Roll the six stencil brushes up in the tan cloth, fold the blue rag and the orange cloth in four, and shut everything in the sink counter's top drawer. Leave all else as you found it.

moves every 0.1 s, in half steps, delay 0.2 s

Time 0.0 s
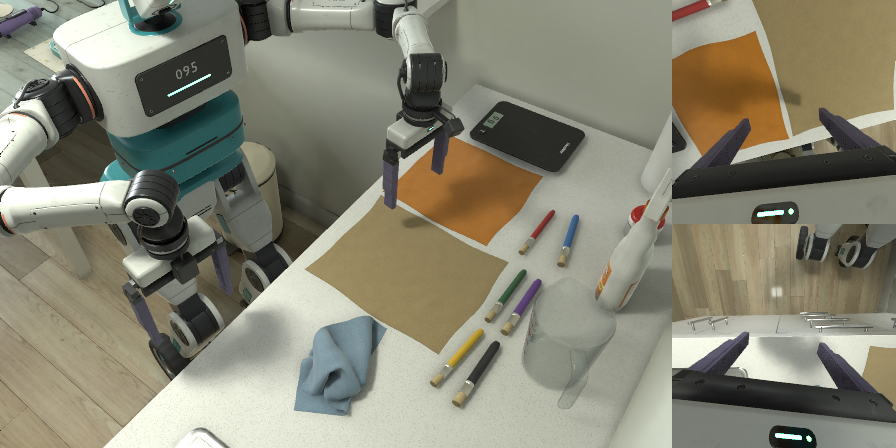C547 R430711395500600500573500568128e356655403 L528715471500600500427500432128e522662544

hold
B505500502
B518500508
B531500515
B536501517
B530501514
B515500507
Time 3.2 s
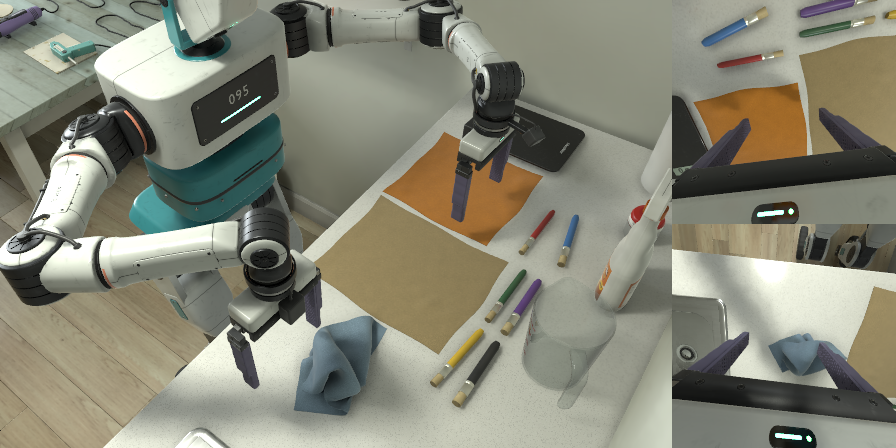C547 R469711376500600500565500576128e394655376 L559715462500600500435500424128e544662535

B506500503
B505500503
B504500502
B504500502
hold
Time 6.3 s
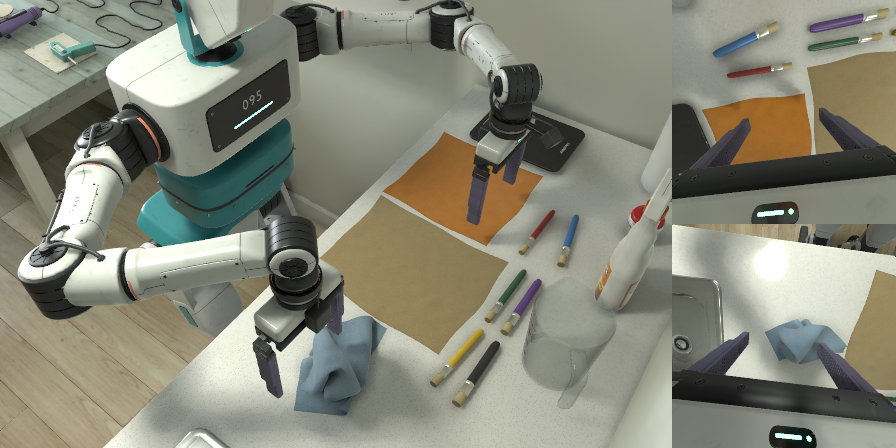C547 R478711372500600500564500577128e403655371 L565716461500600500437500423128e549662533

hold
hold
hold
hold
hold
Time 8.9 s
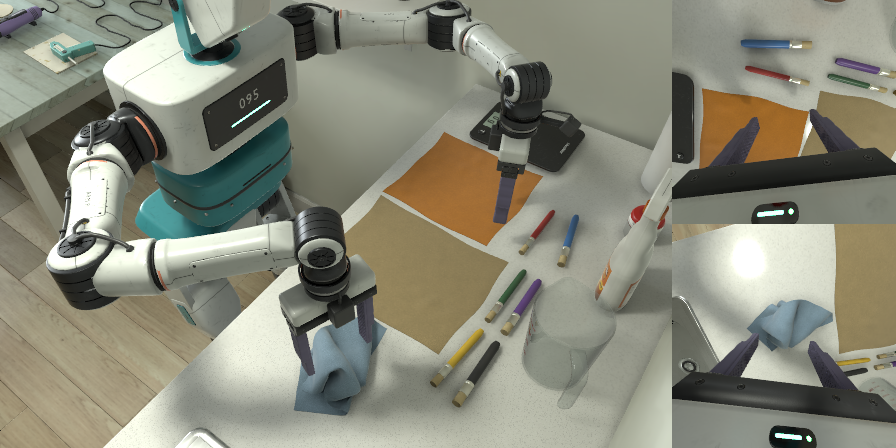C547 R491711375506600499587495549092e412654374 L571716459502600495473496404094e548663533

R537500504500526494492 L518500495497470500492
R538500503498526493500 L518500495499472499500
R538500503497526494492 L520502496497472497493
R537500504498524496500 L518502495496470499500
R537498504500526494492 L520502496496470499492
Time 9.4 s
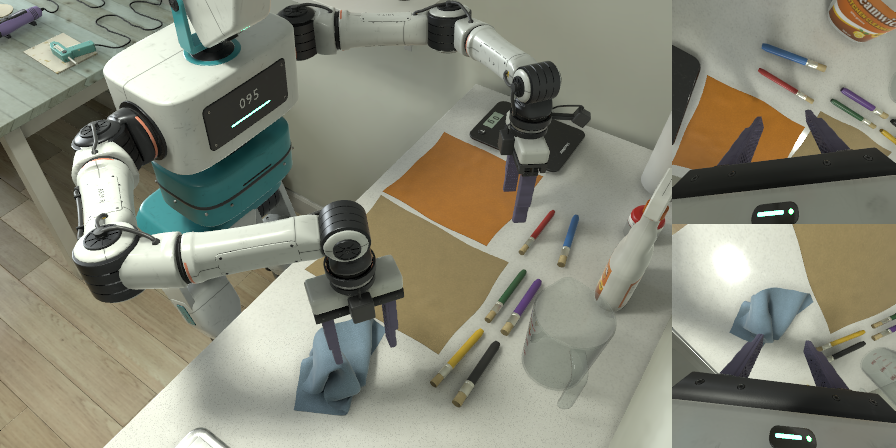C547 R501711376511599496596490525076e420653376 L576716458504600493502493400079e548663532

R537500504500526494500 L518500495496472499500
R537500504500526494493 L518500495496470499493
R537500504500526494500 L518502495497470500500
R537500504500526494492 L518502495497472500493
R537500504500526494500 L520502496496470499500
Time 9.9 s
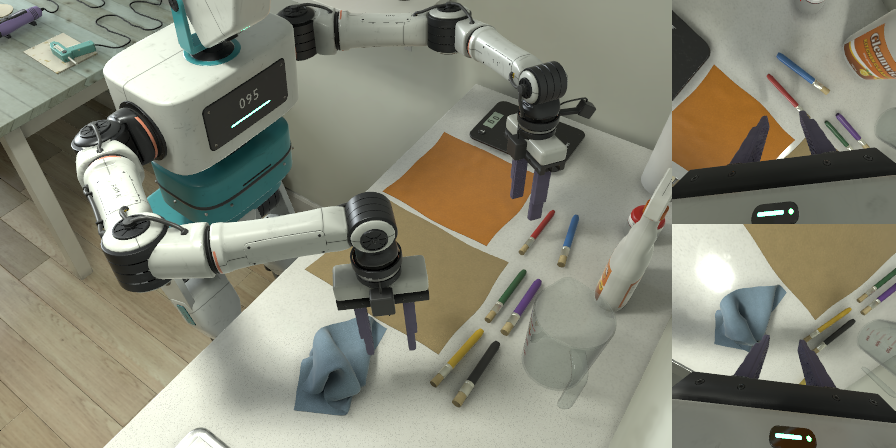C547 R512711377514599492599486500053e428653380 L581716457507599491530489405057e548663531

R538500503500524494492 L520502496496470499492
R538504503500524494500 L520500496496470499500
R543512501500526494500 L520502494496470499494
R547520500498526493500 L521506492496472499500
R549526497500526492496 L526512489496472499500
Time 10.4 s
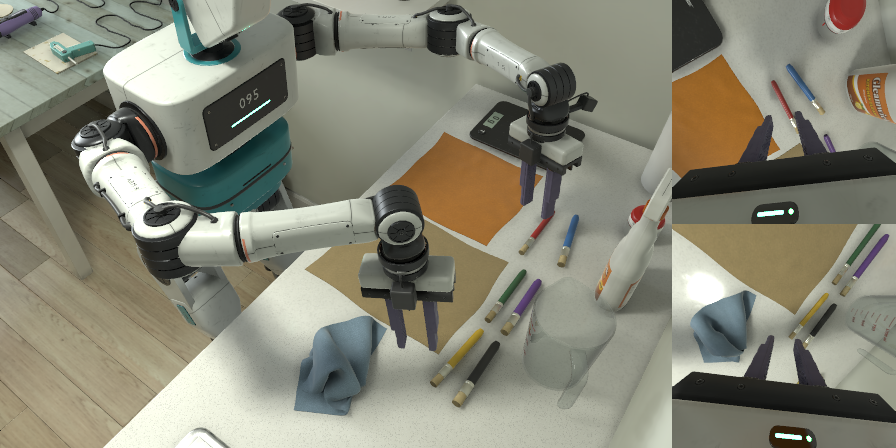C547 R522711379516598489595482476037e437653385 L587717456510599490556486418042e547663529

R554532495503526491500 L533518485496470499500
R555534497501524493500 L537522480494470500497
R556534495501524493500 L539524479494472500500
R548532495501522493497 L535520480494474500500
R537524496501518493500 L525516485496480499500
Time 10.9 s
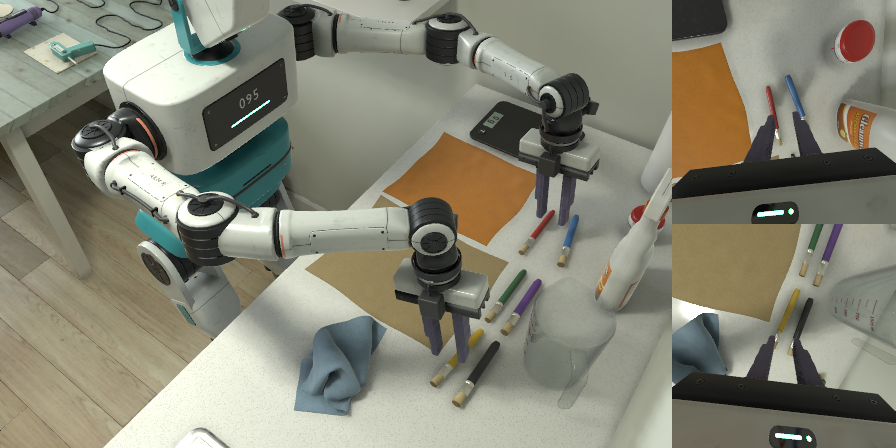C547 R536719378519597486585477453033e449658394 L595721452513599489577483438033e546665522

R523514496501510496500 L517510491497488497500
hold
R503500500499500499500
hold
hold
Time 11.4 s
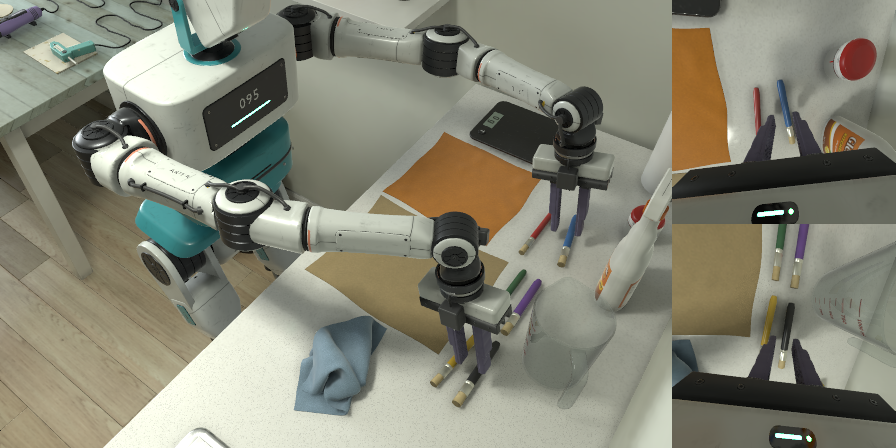C547 R545724377520597485577475441030e458662404 L601724449515598488586481452033e544666515

R500500500 L501502499500500500497
L503506497499498501497
L503508497499496501500
L506508497500496500500
L506508497500496500500
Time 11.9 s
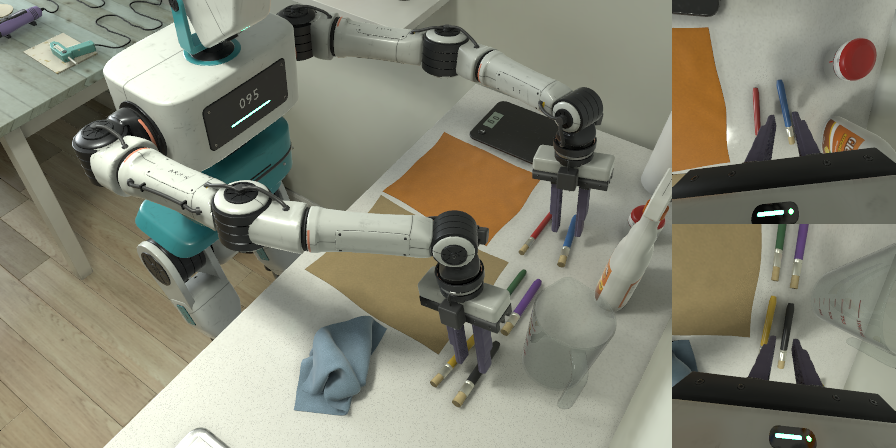C547 R545724377521597484577474441030e457662403 L601725448515598488586481452030e544666514

L504510498500496500500
L504510498500496500500
L504510498500496500497
L503510497
L503510497
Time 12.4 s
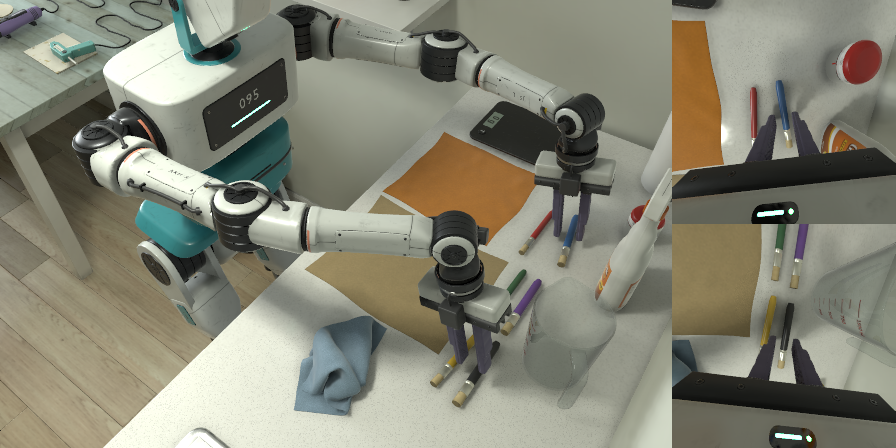C547 R545724377521597484577474441030e457662403 L602727448515598489588482456030e543667512

L504512498
L501512499
L501510499
L501508499
L500500500
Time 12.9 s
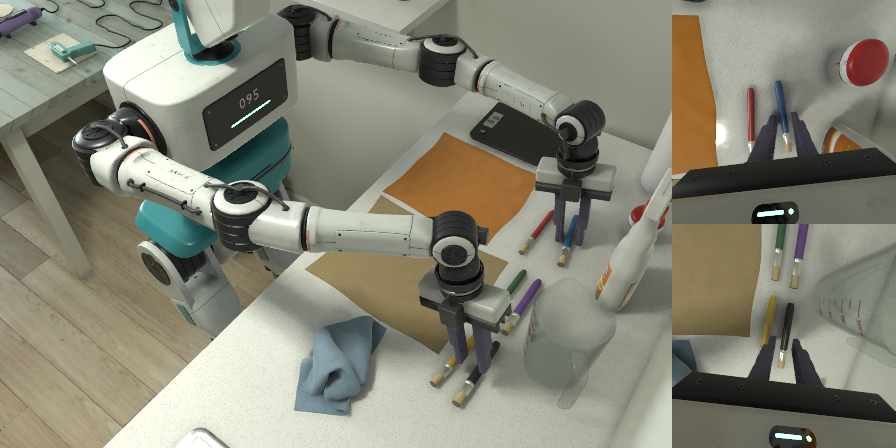C547 R545724377521597484577474441030e457662403 L603731447515598489588482457027e542668510

hold
hold
hold
hold
hold
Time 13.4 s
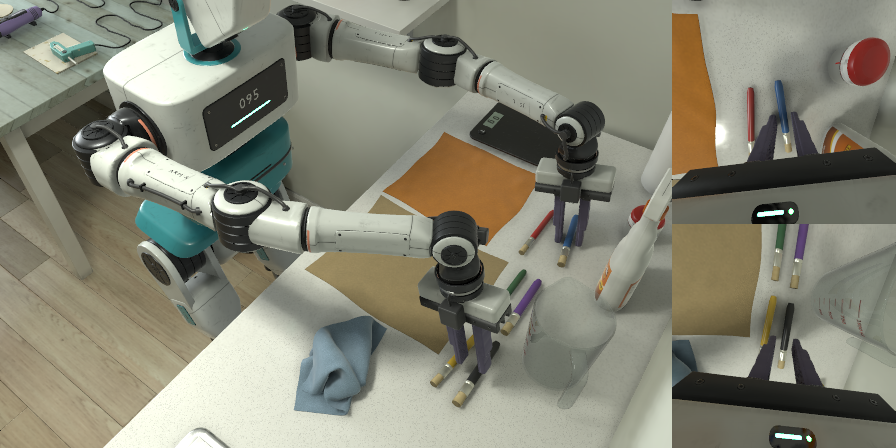C547 R545724377521597484577474441030e457662403 L603731447515598489588482457027e542668510

L501500501500500500473
hold
hold
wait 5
L497488500
R501502499 L492474500497498500500
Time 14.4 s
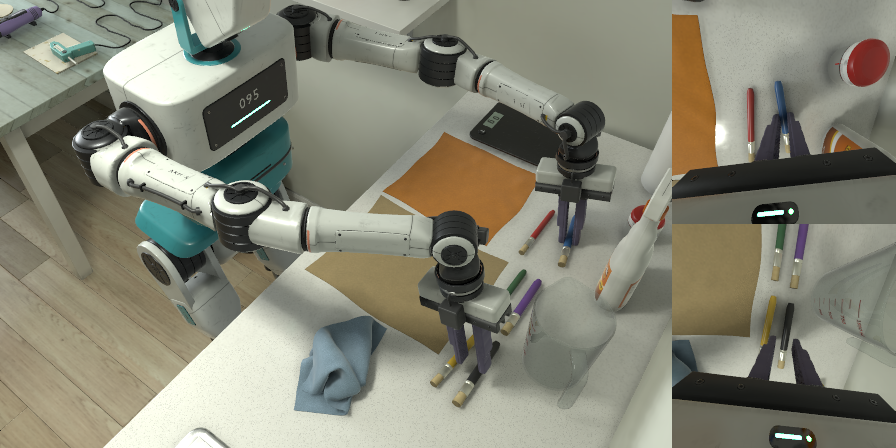C547 R545724377521597484577474441030e457662403 L603731447515598489588482457014e542668510

R501504499 L482464502499500501500
R501504499 L470462503
R501504499 L449470499503504503500
R501504499 L430482495504506504500
R503506500 L419492493505506507500
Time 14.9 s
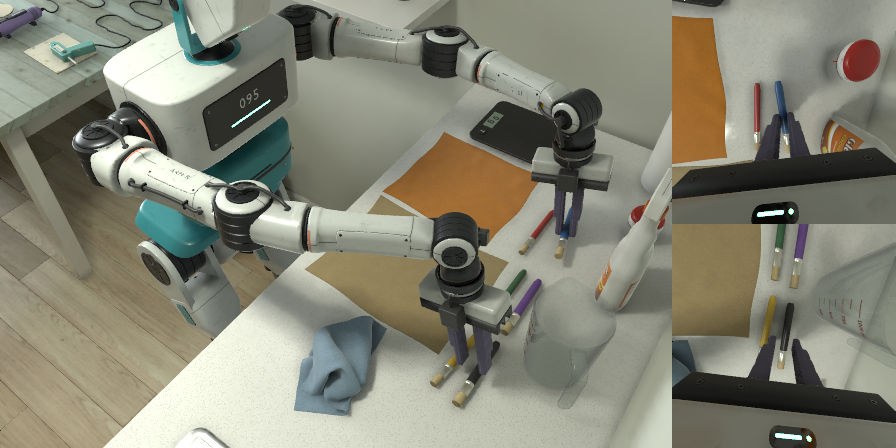C547 R545725377521597484577474441030e458662404 L599724447515598488588481457014e544665515

R503506497 L412496492506508508500
R503504497 L409496492506510508500
R501504499 L409496492506508508500
R501504499 L410496491507508507500
R503506497 L410496488507508507500
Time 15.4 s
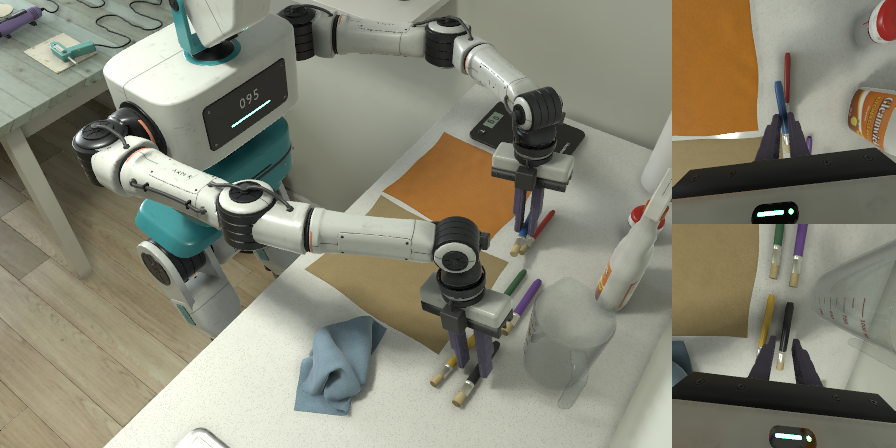C547 R546726376521597484577474441030e459663405 L577720446510599492586487450014e546665521

R501506499 L413500482505508507500
R501506499 L414504478503508506500
R501504499 L417508469503506506500
R501504501 L419512463503504506500
R501506499 L424516462504504504500
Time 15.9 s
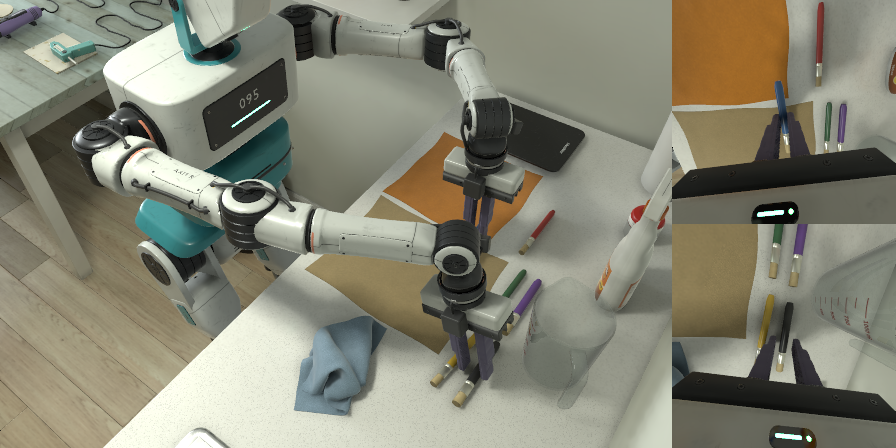C547 R546728376521597484577474441030e459664406 L553720442504600496582494443014e545665518

R501506499 L426516462503504503500
R501504499 L439516468502504504500
R501504499 L454518476
R501506499 L474522487
L488524495
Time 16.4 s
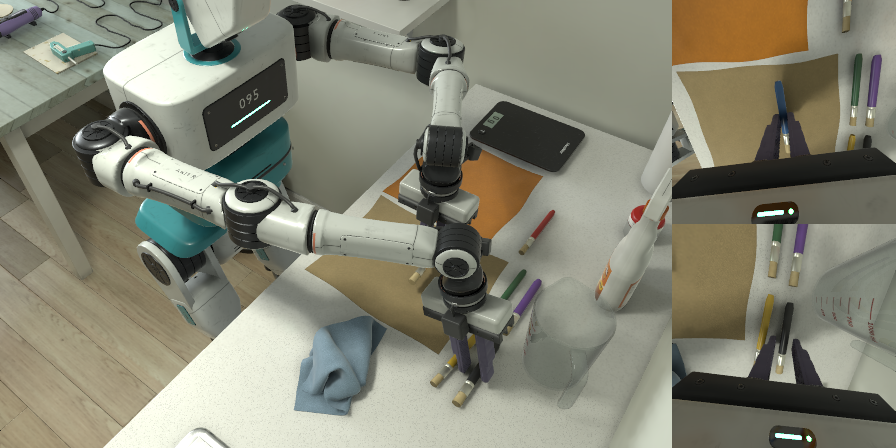C547 R546729375521597484577474441030e460665407 L532724432501600499580499440014e540667506

R500504500 L497520500
L500514500
R501502499 L501508499
hold
hold
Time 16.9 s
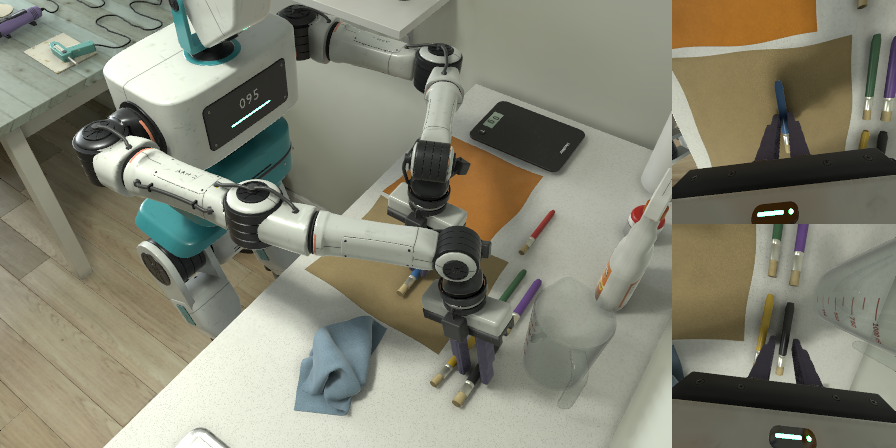C547 R546730375521597484577474441030e460666408 L528730430500600499580499440014e540670504

hold
R500500500500498500470
hold
R500502500500500500500 L501502501
hold
hold
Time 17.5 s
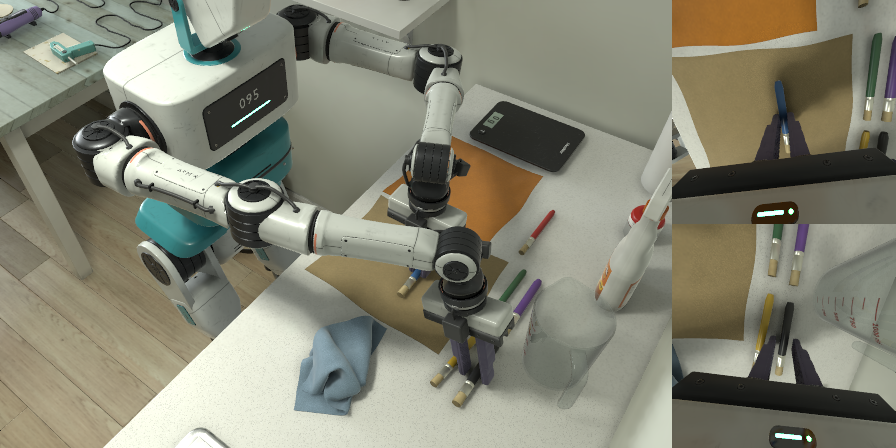C547 R547730375521597484577474442030e461666408 L528730430500600499580499440014e540670504

hold
L500500500500500500512
hold
R500502500
hold
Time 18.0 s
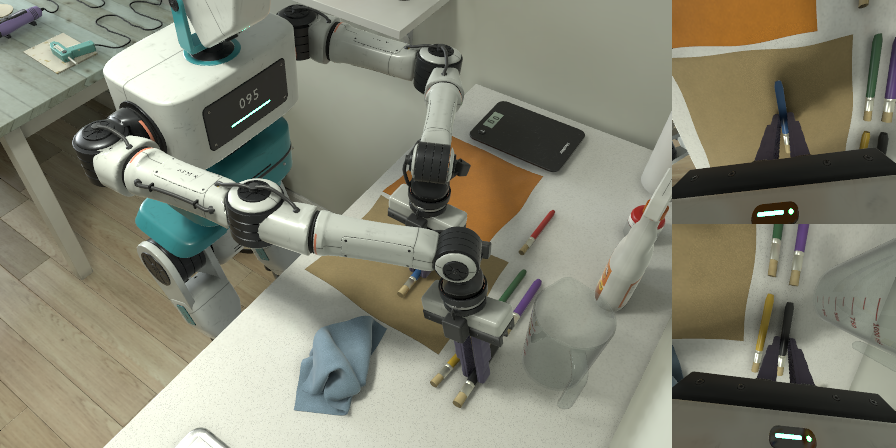C547 R547730375521597484577474442015e461666408 L529730430500600499580499440014e540670505

hold
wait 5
R499496501 L500490500
R497492503 L501480501
R496484502 L506472505
R494478500 L516468512
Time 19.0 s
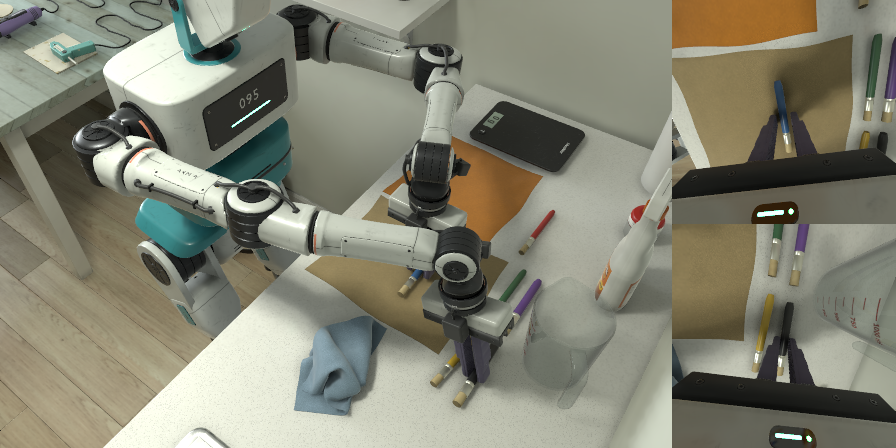C547 R546730375521597484577474442015e460666408 L529729430500600499580499440026e540669504

R494476503 L532472527
R493478505 L550482543
R492480506 L564486554
R488480510501500501500 L570488557501500501503
R477484522504500504500 L573492557
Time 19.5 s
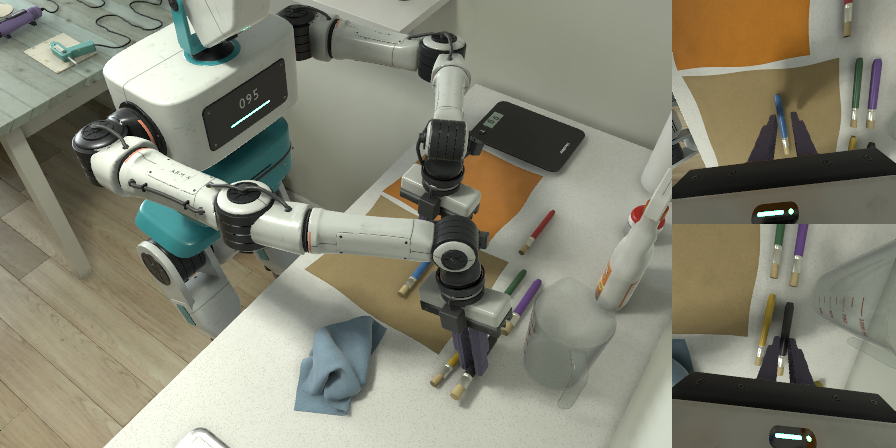C547 R545725376521597484577474442015e458663404 L536722436500600499580499440026e543666511

R466490534506500505500 L571494555
R458492540506500508500 L568496544500502497500
R452494546507500510500 L568498530500502497503
R452496548507500510500 L566504517500500497500
R452496548507500510500 L564506508498500496500
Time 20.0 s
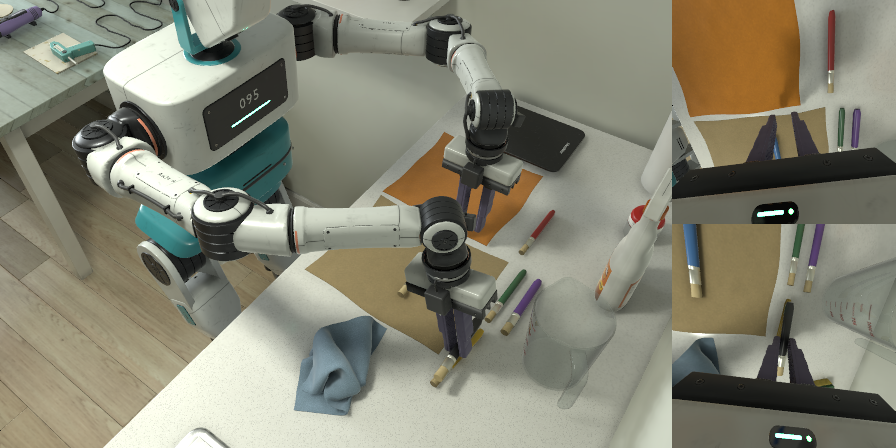C547 R538721383517598487578478441015e451659396 L555720451500600499579499439029e547666525

R452496551507500510500 L562508503
R457496553507500510500 L562508503498500496500
R467498554506502508500 L564508502497502494500
R475500559506500508500 L564508502496502496500
R485504563505500507500 L558508502497500497500
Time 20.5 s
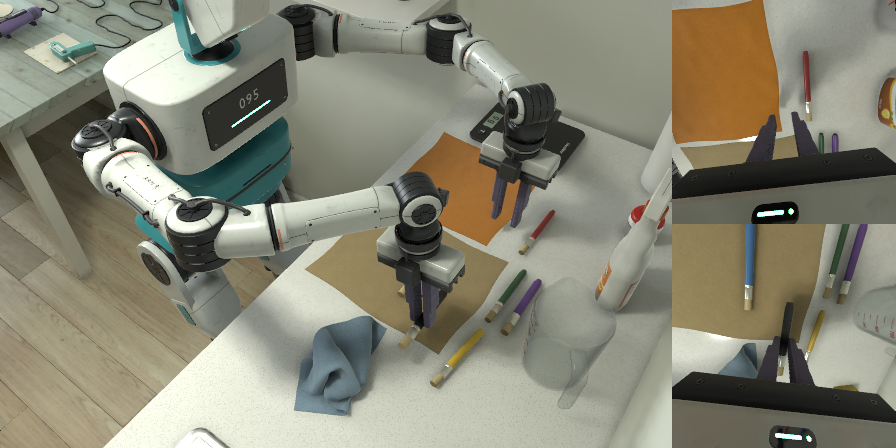C547 R525720397510599493579488440015e444656390 L573721453502600498579497439029e547666525

R494506565506500505500 L550510502498500496500
R498506567504500504500 L535512500498500496500
R500504565504500504500 L521512498
R500506565504500504500 L510514498
R499508562504500504500 L504516498
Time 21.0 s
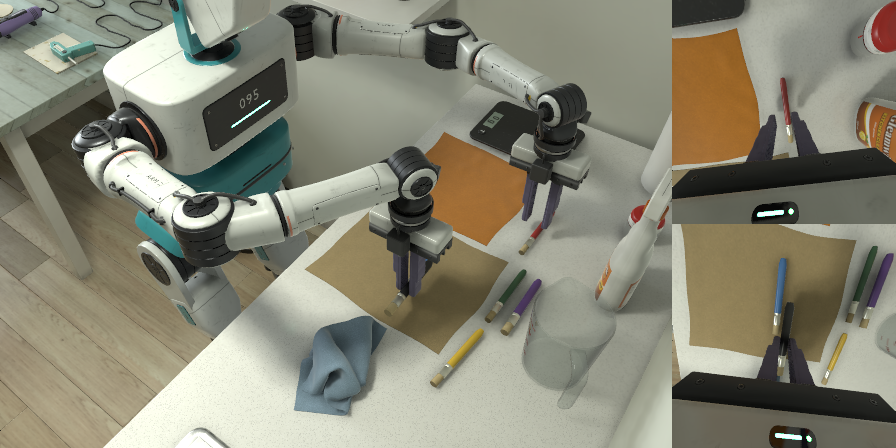C547 R521721414504600497579495439015e447656393 L588724454505600495578493438029e546666521

R501510555 L503516497
R502512545501500501500 L501514499
R503516532501500501500 L500514500
R504518523 L500516500
R503514517 L500512500
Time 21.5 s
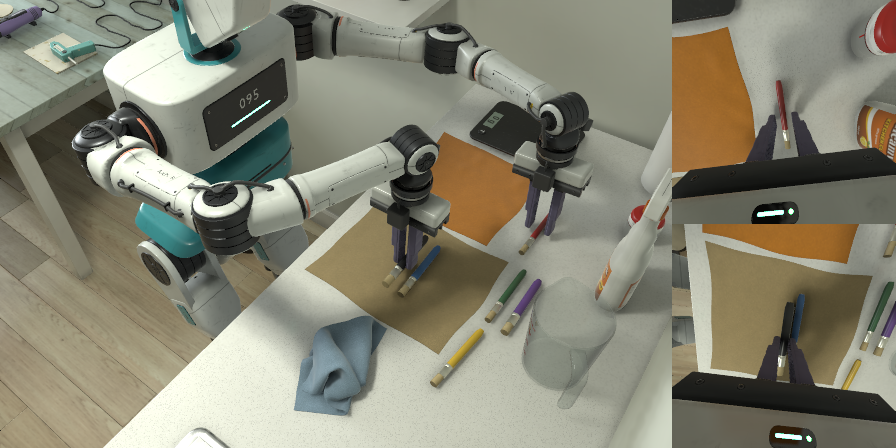C547 R521723430501600500579499439015e453657398 L589728453505600495578493438029e546668520

R503510511 L500508500
hold
hold
R500500500
hold
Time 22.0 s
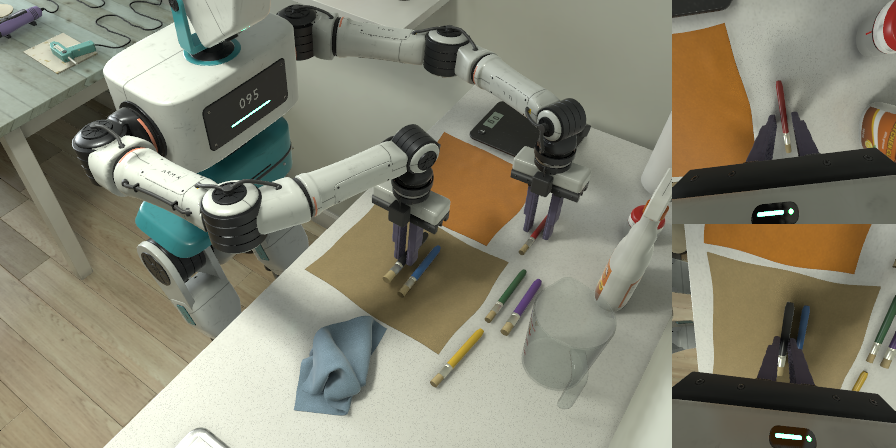C547 R522726435500600500579500439015e455659400 L589731453505600495578493438029e546669520

L500500500500500500471
R500506500
R500512500 L500502500
R500514500
R500512500
R500510500
R501508499
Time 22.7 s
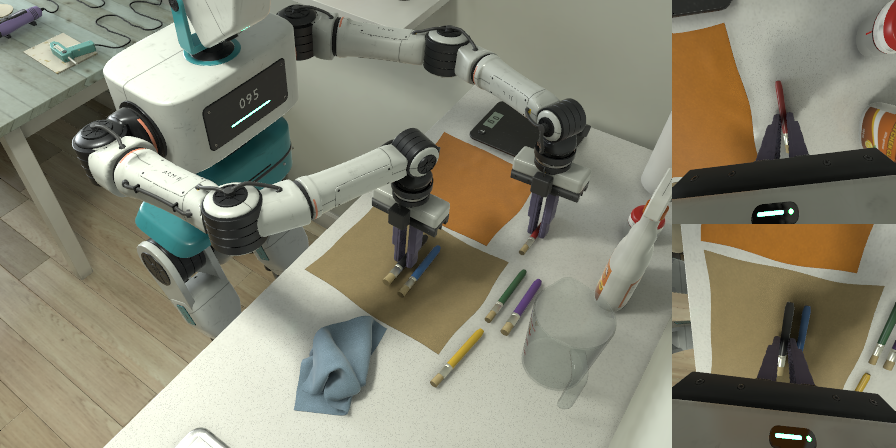C547 R522728435500600500579500439015e455660400 L589731453505600495578493438011e546669520

hold
R500502500500500500510
R500500500500500500505
hold
hold
hold
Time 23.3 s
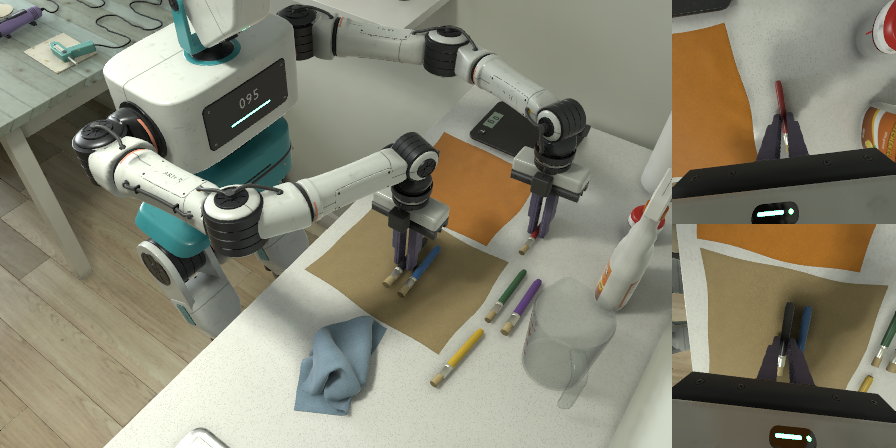C547 R522730435500600500579500439015e455661400 L589731453505600495578493438011e546669520

hold
hold
hold
R499500501
hold
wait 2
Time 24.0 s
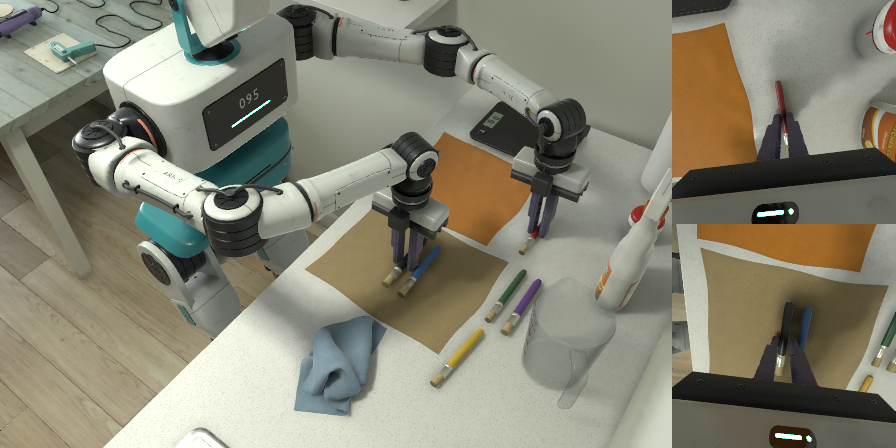C547 R522730435501600500579500439020e455661400 L589731453505600495578493438011e546669520

R501492499 L500494500
R500480497 L499486501
R497470492 L499476501
R494468480500500500503 L497472503
R487474458 L494470503
R481480436500500500505 L489472503
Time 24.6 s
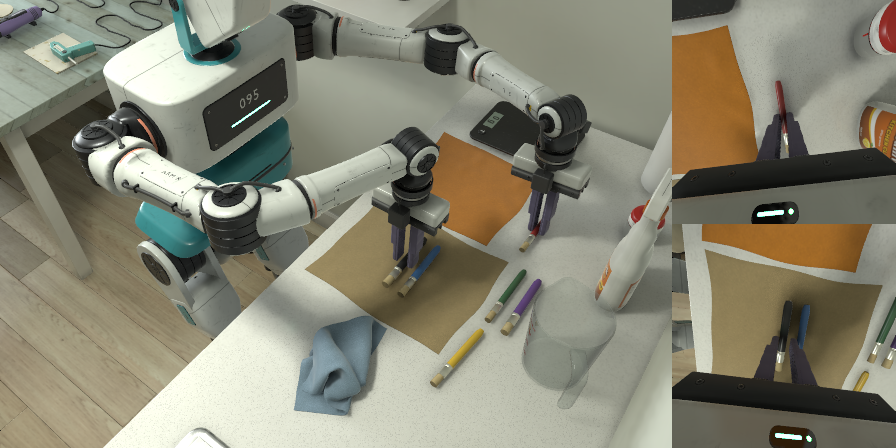C547 R522726434501600500579500439020e454659400 L589728454505600495578493438011e546668520

R476484420 L473478508501500501500
R476488415 L454484514503500503500
R486492416 L440490521502498504500
R499494422497502500500 L430492522503498506500
R519498433496504496500 L427494522503500506500
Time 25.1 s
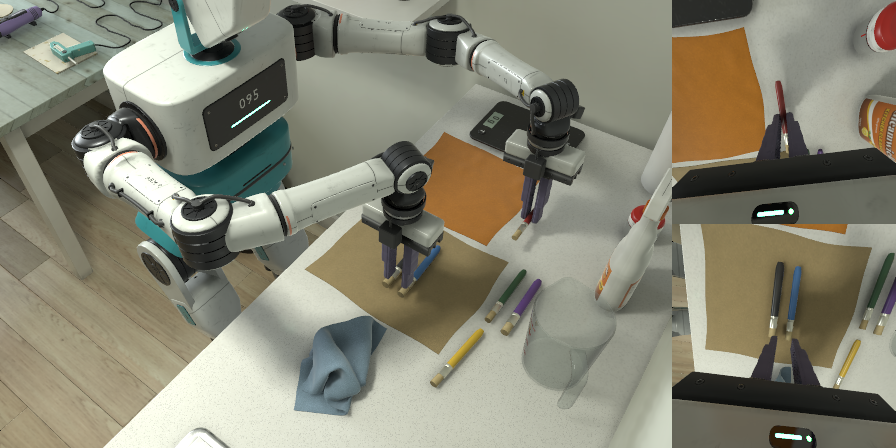C547 R516721416501600500579500439025e445657390 L583722456505600496578493438011e547666525

R539502441494506492503 L426496521504500507500
R550506449494506492500 L426498515
R556508451491506492500 L429498505503498506500
R559508451493508490500 L436498487
R558508453493508490500 L438500467
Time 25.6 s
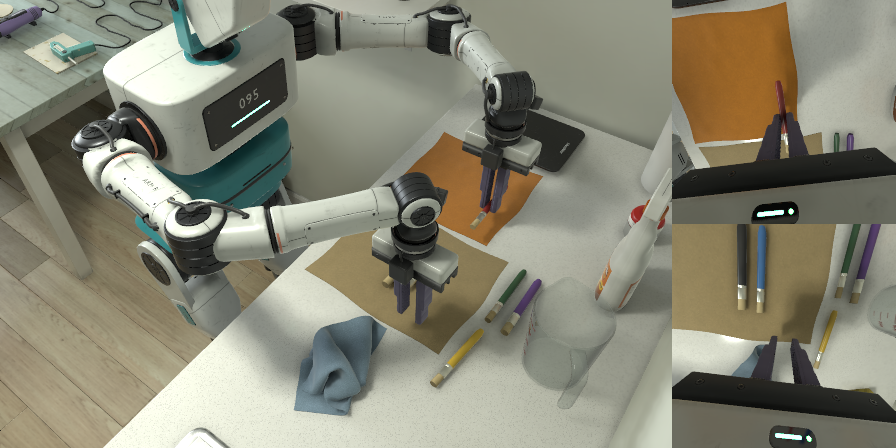C547 R523720397505600497577494436025e445658390 L563720461502600498579497439011e548666535

R549508459494506492500 L440502455
R540510469495504493500 L443502450
R528512479 L444502448
R517514488497500497500 L444502448
R508514494 L444502448
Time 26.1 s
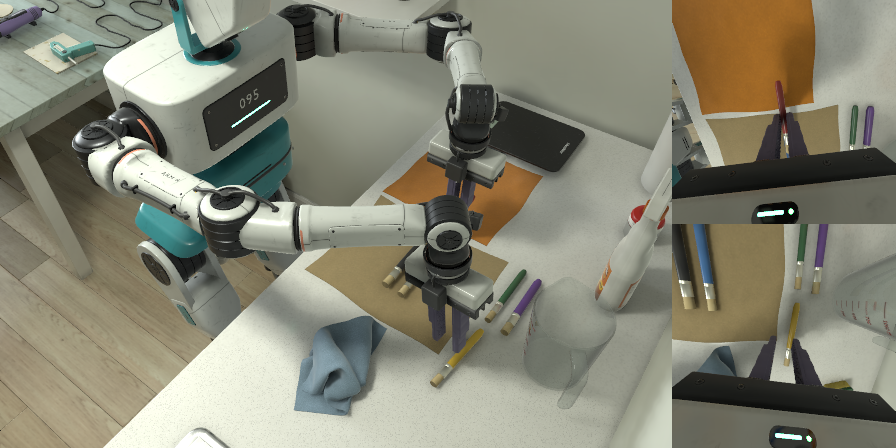C547 R537723386511599492572486432028e454660400 L546720452500600499580499440011e547666527

R507516495 L446502450e484494450
R506516497 L452504452e483494451
R504514498 L459508459e483496457
R503514497 L469516469e488504472
R501514499 L481518477
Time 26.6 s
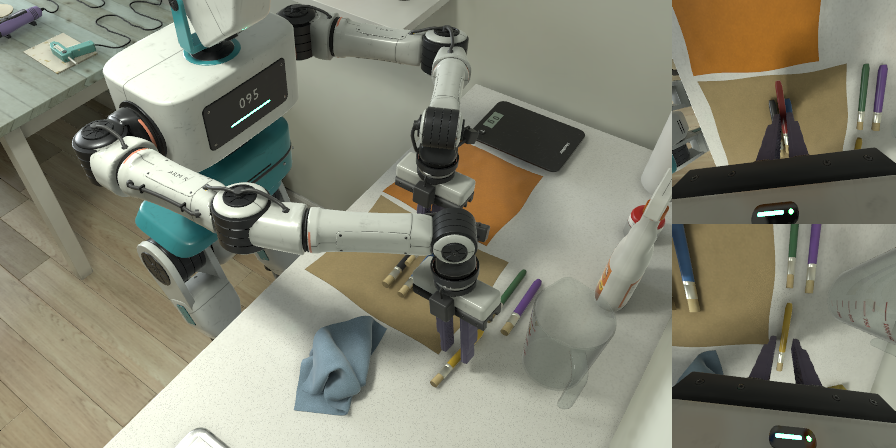C547 R539727384512599491572485432028e457663403 L531721438500600500580499440011e543665512

R501512499 L488518483
R501510499 L491514489
hold
L500502500
hold
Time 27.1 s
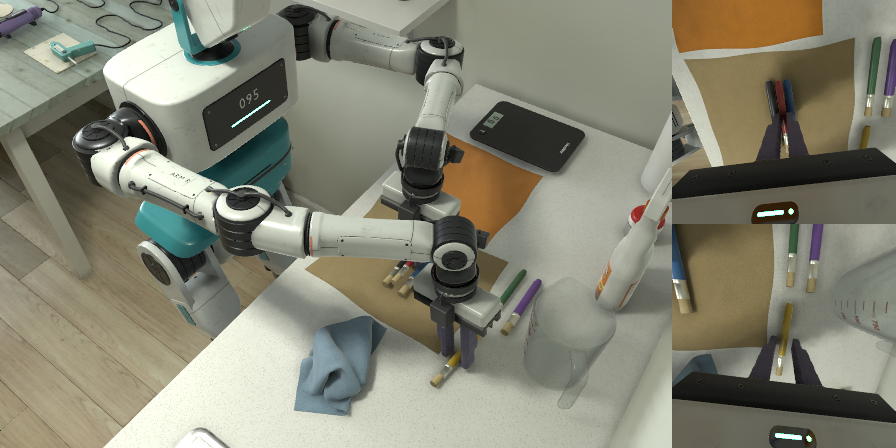C547 R540730383513599491572484432028e458665404 L525725432500600499580499440011e540667506

hold
R499502501500500500471 L500504500
R499504501 L499508501
L499508501
L500506500
hold
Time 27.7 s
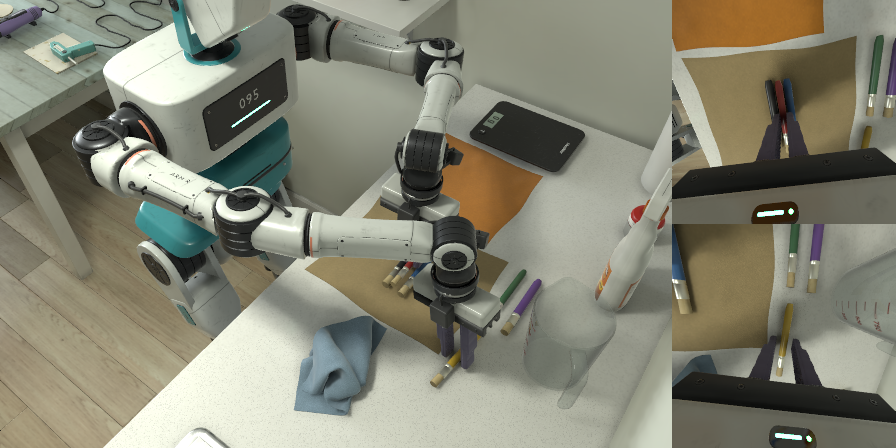C547 R540731383513599490572484432028e457665403 L525726432500600499580499440011e540668506

L500502500500500500510
L500500500500500500509
hold
hold
hold
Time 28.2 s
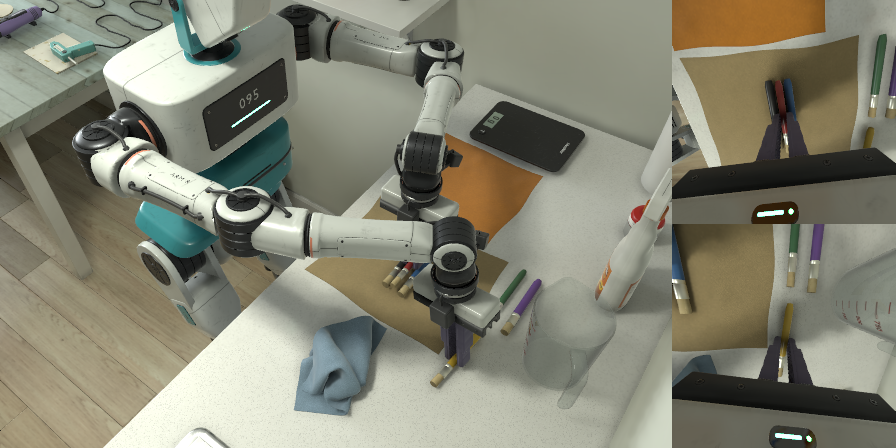C547 R540731383513599490572484432013e457665403 L525727432500600499580499440011e540668506

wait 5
R500494500 L500492500
R497488500 L503482503
R496480502 L513476512
R494476503 L526476525
R496474504 L544480538
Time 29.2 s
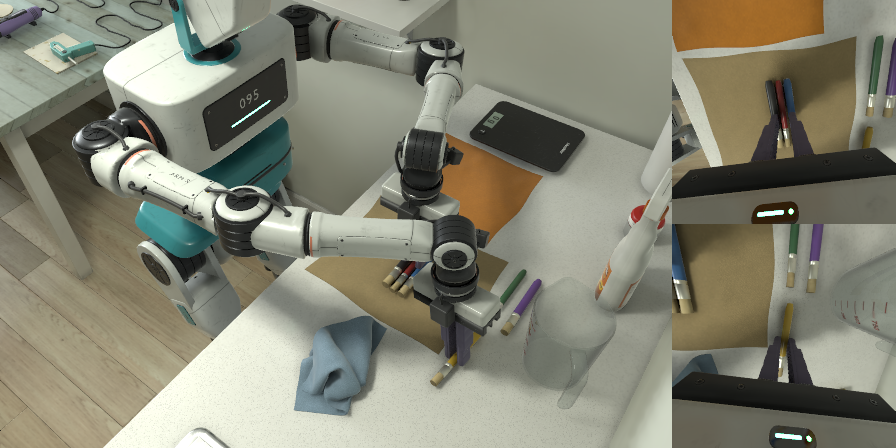C547 R540730383513599490572484432013e457664403 L525725433500600499580499440020e541667506

R495474506 L557486550500500500503
R483478512501500501500 L563490559
R474482522503498503500 L565492563501500501504
R460486534503496506500 L566492561
R449490546504496507500 L564494557
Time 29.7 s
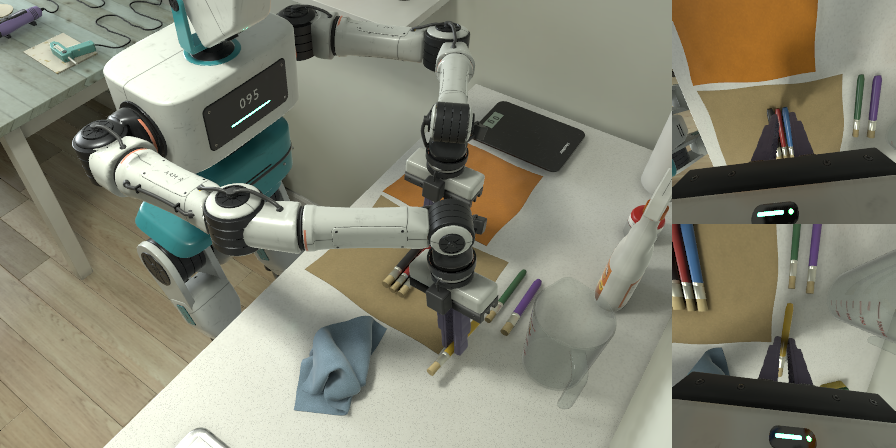C547 R537723385512599491572485432013e454660400 L538720444500600499580499440022e545665519

R444492552506496508500 L560494542500500497500
R441494555506494508500e466486472 L553496525
R450496557506494508500 L545500504498500496500
R461496559506496508500 L538502489497502494500
R481500567505496507500 L535504477497502494500
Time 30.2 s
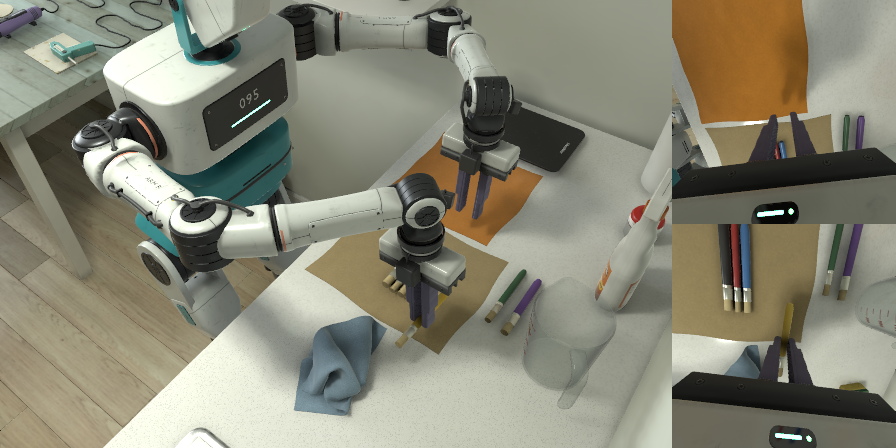C547 R524720397508600494575490435013e444657390 L555718457500600499580499440024e548665531

R499502575504496504500 L534504475497500494500
R507504578504496504500 L534504475497500494500
R511504576504498504500 L534502475496500496500
R513506572503498503500 L534502475496500496500
R514508565503498503500 L532504475496500493500
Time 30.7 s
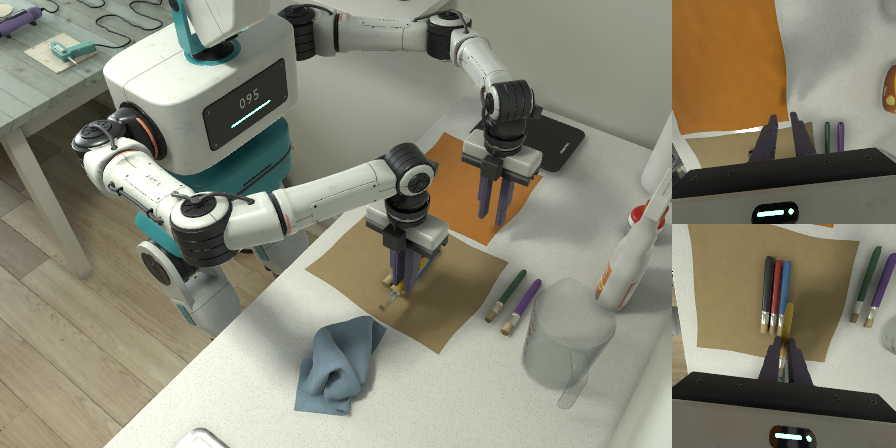C547 R520720417503600498578497438013e447656392 L565719452505600496579494439024e547665527

R512514549501498501500 L533504473495500493500
R510518534 L533502473497500494500
R506520520 L533502473497502494500
R505520510 L533502476495502493500
R503516506 L526502481
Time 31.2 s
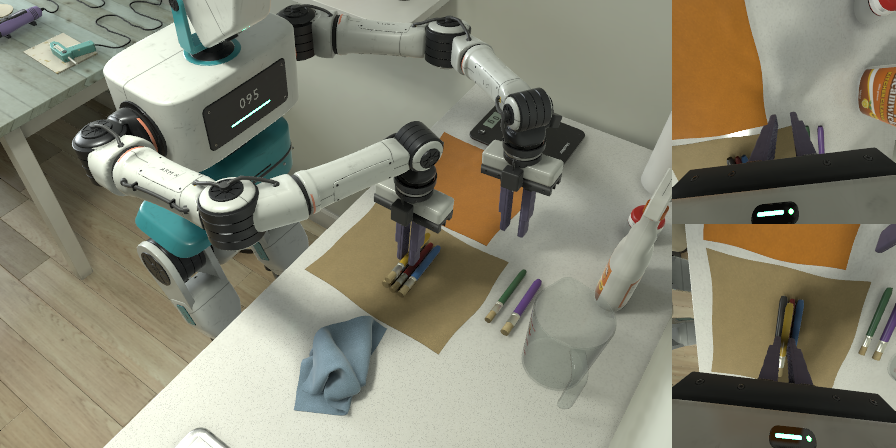C547 R523723432500600500579500439013e454657400 L575720445509599493579488439024e546665520

R501510501 L518502487497500497500
L510500493
R500502500
hold
hold
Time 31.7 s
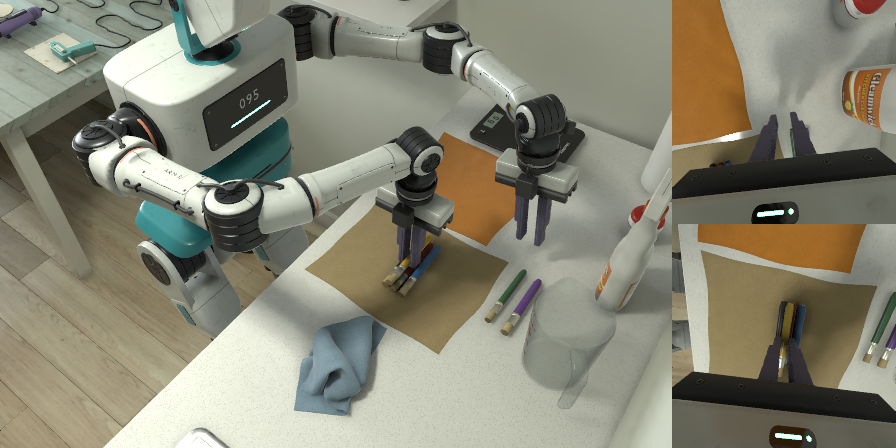C547 R523727433501600500579499439013e455659401 L581721440512599490578485439024e544665515

R500500500500500500510
R500500500500500500508
hold
hold
hold
hold
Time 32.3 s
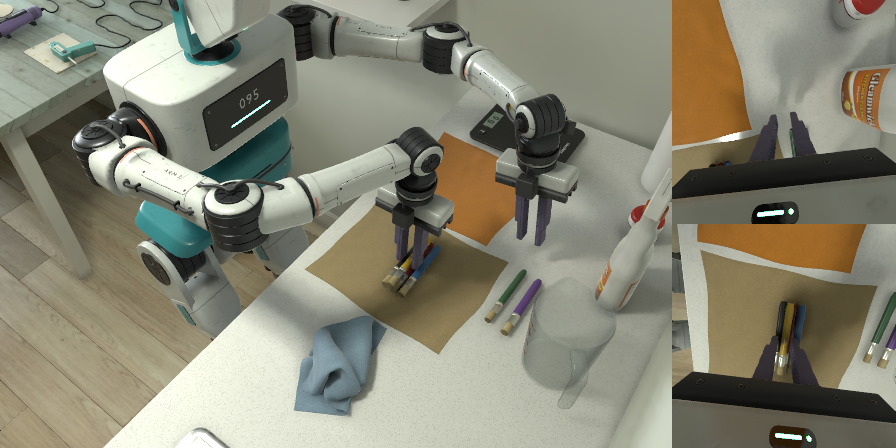C547 R523727433501600500579499439023e455659401 L581720440512599490577484439024e544665516

hold
hold
R500492500 L498500496
R500484500 L497500494
R497476497 L494500492
R497470492 L494500489
